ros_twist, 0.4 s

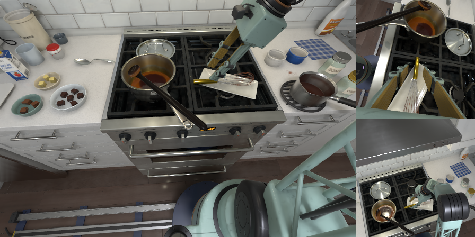R 517 34 129, 13 38 -92, 99 -1 14, 55. Camera 49 206 523, 53 -3 -84, -6 -100 0

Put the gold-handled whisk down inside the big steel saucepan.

twist: {linear: {x: 0.020, y: 0.041, z: -0.090}, angular: {x: 0.00, y: 0.00, z: 0.00}}
gripper: {position: 0.045}
